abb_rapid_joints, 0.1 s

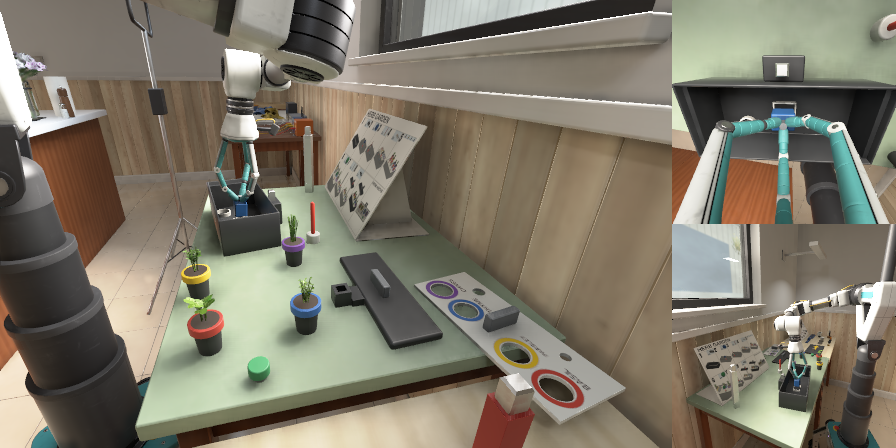R joints 75 19 -93 96 -100 81 29, 396 74 82, -9 7 -99, -65 -76 1, 6, tips 0 -11 199, 8 4 199, -8 4 199. Torso joints 428. Base. Camera 140 -704 362, 53 74 -41, 82 -58 1
MoveAbsJ [74.7,19.0,-93.2,96.1,-100.1,80.8,28.5], vmax, fine, tool0;
g_MoveTo 5.8;
Set_thumb [0.0,-10.7,198.7];
Set_index [7.9,3.7,199.1];
Set_middle [-7.8,3.5,199.1];
Set_torso [428.2];
Set_base [0.0,0.0,0.0];

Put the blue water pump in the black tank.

MoveAbsJ [71.8,22.0,-91.6,93.7,-96.9,77.5,21.9], vmax, fine, tool0;
g_MoveTo 21.2;
Set_thumb [0.0,8.6,191.5];
Set_index [-17.1,-13.3,185.5];
Set_middle [17.0,-12.4,186.1];
Set_base [0.0,0.2,0.0];
